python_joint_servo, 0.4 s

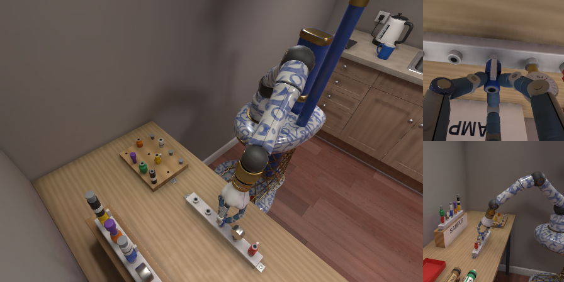R joints -51 41 -21 90 7 33 -44, 563 317 888, 34 5 -94, 23 96 13, 17, tips 0 -18 146, 12 9 146, -15 8 146. Torso joints 502. Base. Camera 834 536 1587, -45 -54 -71, -81 59 7
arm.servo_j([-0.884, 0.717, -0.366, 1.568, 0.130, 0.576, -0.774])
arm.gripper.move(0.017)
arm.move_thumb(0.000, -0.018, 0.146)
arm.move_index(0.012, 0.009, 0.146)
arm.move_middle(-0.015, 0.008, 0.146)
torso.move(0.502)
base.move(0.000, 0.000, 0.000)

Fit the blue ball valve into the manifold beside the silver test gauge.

arm.servo_j([-0.837, 0.605, -0.368, 1.606, 0.108, 0.632, -0.830])
arm.gripper.move(0.023)
arm.move_thumb(0.000, -0.022, 0.146)
arm.move_index(0.015, 0.011, 0.145)
arm.move_middle(-0.017, 0.009, 0.146)
